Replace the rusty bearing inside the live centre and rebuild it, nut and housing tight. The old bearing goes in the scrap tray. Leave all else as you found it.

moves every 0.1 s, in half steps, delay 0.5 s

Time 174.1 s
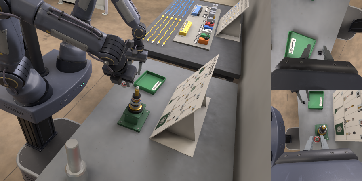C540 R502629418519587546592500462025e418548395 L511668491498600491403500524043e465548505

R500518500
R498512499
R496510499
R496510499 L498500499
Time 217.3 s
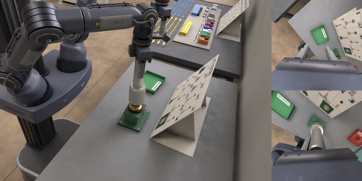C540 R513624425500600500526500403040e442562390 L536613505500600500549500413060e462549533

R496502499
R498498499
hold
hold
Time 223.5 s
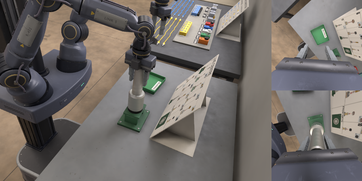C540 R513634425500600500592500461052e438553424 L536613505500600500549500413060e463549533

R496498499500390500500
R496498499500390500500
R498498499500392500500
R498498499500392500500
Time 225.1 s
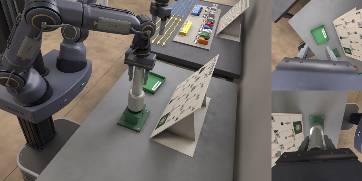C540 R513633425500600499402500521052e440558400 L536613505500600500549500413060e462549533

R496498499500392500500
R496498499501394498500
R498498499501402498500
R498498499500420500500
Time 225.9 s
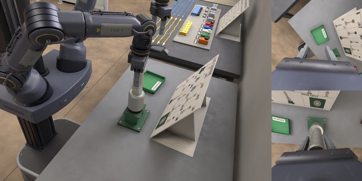C540 R513633425500600500487500401052e443563390 L536613505500600500549500413060e462549533

R498500499500500500460
R498498499500502500460
hold
R496498499500500500460
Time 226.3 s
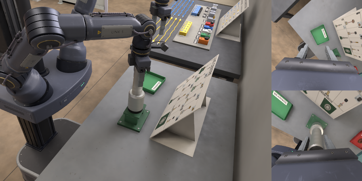C540 R513633425500600500526500403052e444565388 L536613505500600500549500413060e462549533

R496498499500500500490
R496498499500500500490
R496498499500500500490
hold
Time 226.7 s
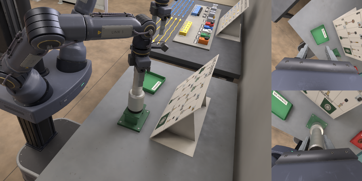C540 R513633425500600500526500403042e444565388 L536613505500600500549500413060e462549533

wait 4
R496498499500534500500
R496500499500570500500
R496500499500592500500
R496500499500604500500
R496500499500608500500
R496500499500610500500
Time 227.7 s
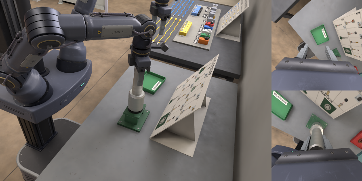C540 R513633425500600500526500403041e444565388 L536613505500600500549500413060e462549533

R496500499500612500500
R496500499500608500500
R497500497500608500500
R497500497500610500500
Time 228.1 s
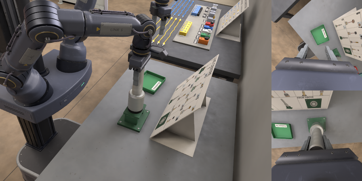C540 R513633425500600500453500412041e443562392 L536613505500600500549500413060e462549533

R497500497501610498500
R495500496501608498500
R495500496501612498500
R494500498500612500500
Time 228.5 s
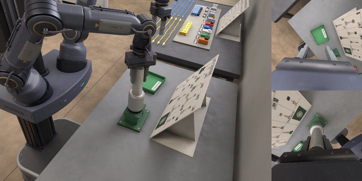C540 R513633425500600500403500475041e441559396 L536613505500600500549500413060e462549533

R494500498500612500500
R494500498500610500500
R494500498500610500500
R494500498500612500500
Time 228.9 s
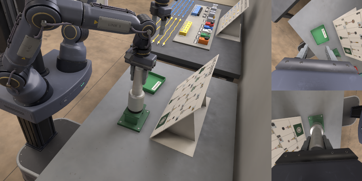C540 R513633425500600500416500554041e440557401 L536613505500600500549500413060e462549533

R494500498502608501500
R494500498502608501500
R494500498502608501500
R494500498502610501500
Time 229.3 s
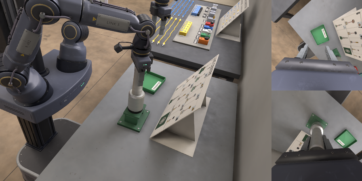C540 R513633425501600500485500599041e439555407 L536613505500600500549500413060e462549533

R494500498502610501500
R494500498502612501500
R494500498502610499500
R496500499501612498500
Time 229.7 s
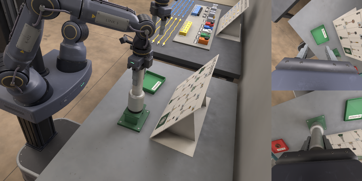C540 R513633425500600499563500578041e438553413 L536613505500600500549500413060e462549533

R496500499500612500500
R496500499500610500500
R496500499500610500500
R496500499500606500500
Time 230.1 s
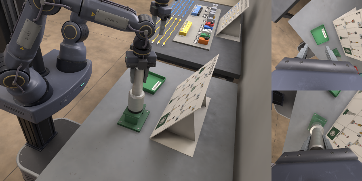C540 R513633425500600500600500507041e438553419 L536613505500600500549500413060e462549533

R496500499500598500500
R496500499500582500511
R497500497500550500500
hold
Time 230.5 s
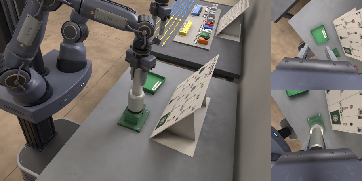C540 R513633425500600500578500438041e437553425 L536613505500600500549500413060e462549533

hold
hold
hold
R498498499500472500500
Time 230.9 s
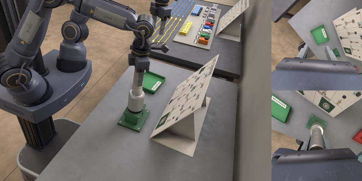C540 R513633425500600500518500402041e437554432 L536613505500600500549500413060e463549533

R498498499500442500500
R496498499500416500500
R496500499500400500500
R498498499501394498500
R498498499501392498500
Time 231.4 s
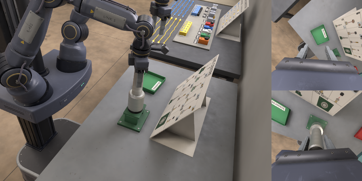C540 R513633425500600500510500401052e437554433 L536613505500600500549500413060e463549533

R496498499500390500500
R496498499500390500500
R498498499500392500500
R498500499500390500500
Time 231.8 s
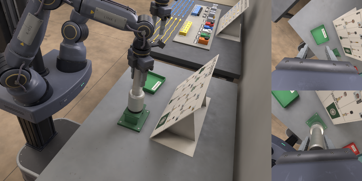C540 R513633425500600500564500423052e437553427 L536613505500600500549500413060e463549533

R498500499500390500500
R496498499500392500500
R496498499500392500500
R498498499500390500500
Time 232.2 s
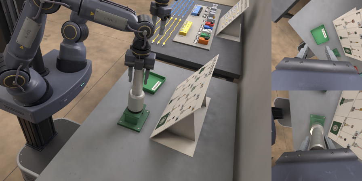C540 R513633425500600500600500495052e437553420 L536613505500600500549500413060e463549533

R498498499500390500500
R498498499501392498500
R496500499501390498500
R496500499498392499500
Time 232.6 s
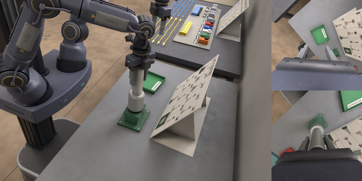C540 R513633425500600500578500563052e438553413 L536613505500600500549500413060e463549533

R498498499498392499500
R498498499500390500500
R498498499500390500500
R498498499500392500500
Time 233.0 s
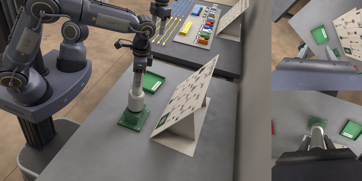C540 R513633425500600500506500600052e439555407 L536613505500600500549500413060e463549533

R498500499500392500500
R498500499500390500500
R496498499498392499500
R496498499499392498500
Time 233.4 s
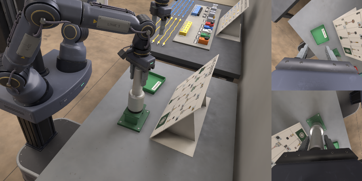C540 R513633425500600500423500563052e440557402 L536613505500600500549500413060e462549533

R498500499501392498500
R498500499500392500500
R498498499500392500500
R498498499500392500500
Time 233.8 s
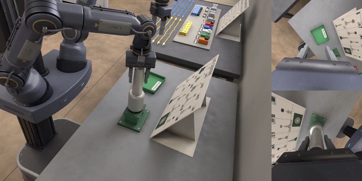C540 R513633425500600500401500486052e441559397 L536613505500600500549500413060e462549533

R498500499500408500500
R498498499500430500500
R496498499500462500500
R496500499500488500500
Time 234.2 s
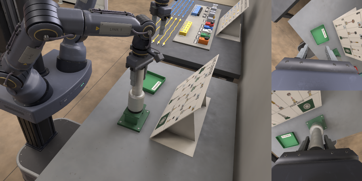C540 R513633425500600500443500418052e442562392 L536613505500600500549500413060e462549533

hold
R498498501500500500460
R498498501500500500460
R498498499500500500460
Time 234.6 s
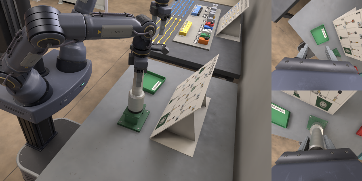C540 R513633425500600500503500400052e444565389 L536613505500600500549500413060e462549533

hold
R498500499501500498460
R498500499501500498490
R498500499500500500490
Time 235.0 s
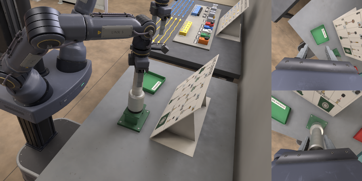C540 R513633425500600500514500401052e444565388 L536613505500600500549500413060e462549533

R498500499500500500490
hold
hold
hold
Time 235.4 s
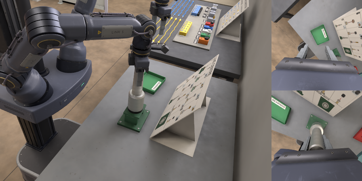C540 R513633425500600500514500401041e444565388 L536613505500600500549500413060e462549533

hold
R498500499500530500500
R498500499500564500500
R498500499500588500500
R498500499500602500500
R496500499500608500500
R496500499500612500500
R497500497500610500500
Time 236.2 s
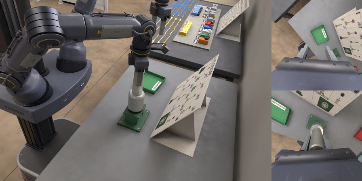C540 R513633425500600500511500401041e444565389 L536613505500600500549500413060e463549533

R497500497501608498500
R497500497501610498500
R497500497501608498500
R497500497501610498500
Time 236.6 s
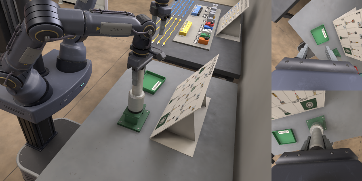C540 R513633425500600500445500416041e442561393 L536613505500600500549500413060e463549533

R495500496501610498500
R495500496500610500500
R495500496500612500500
R495500496500608500500
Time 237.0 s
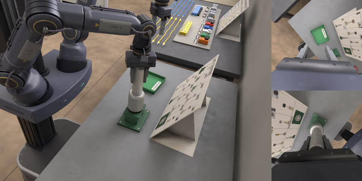C540 R513633425500600500400500495041e441559398 L536613505500600500549500413060e463549533

R494500498500610500500
R494500498499608502500
R494500498499612502500
R494500498502610501500
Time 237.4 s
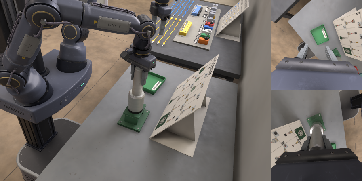C540 R513633425500600500429500571041e440556403 L536613505500600500549500413060e462549533

R494500498502610501500
R494500498502608501500
R494500500502610501500
R494500500502608501500
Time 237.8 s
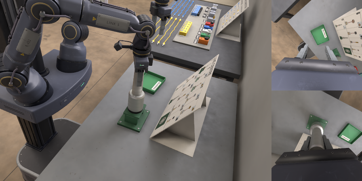C540 R514633425501600500504500600041e439554408 L536613505500600500549500413060e462549533

R494500500502610501500
R494500500500608500500
R496500501500610500500
R496500499500610500500
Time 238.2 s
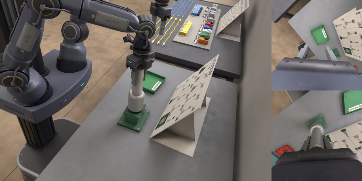C540 R513633425500600499577500563041e438553414 L536613505500600500549500413060e462549533

R496500499500606500500e499504539
R496500499500598500500
R496500499500582500500
R496500499500570500500
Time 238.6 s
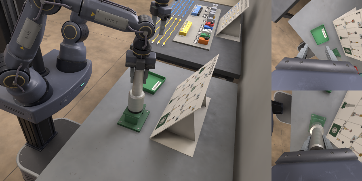C540 R513633425500600500599500487041e437553421 L536613505500600500549500413060e462549533

R496500499500560500500
R496500499500550500500
R499500498500538500500
R499500498500526500500
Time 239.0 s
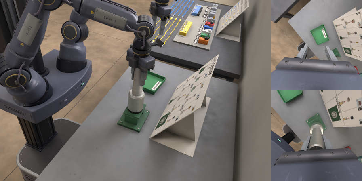C540 R513633425500600500560500420041e437553428 L536613505500600500549500413060e462549533

hold
hold
R499500498502506499539
hold
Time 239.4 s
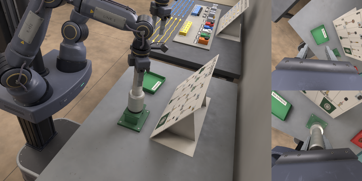C540 R513633425500600500524500403040e437554432 L536613505500600500549500413060e463549533

hold
hold
hold
hold
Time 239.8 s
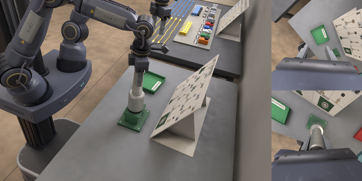C540 R513633425500600499513499401041e437554433 L536613505500600500549500413060e463549533

R496498501
R496498501500500500500
R498496499
R498488499
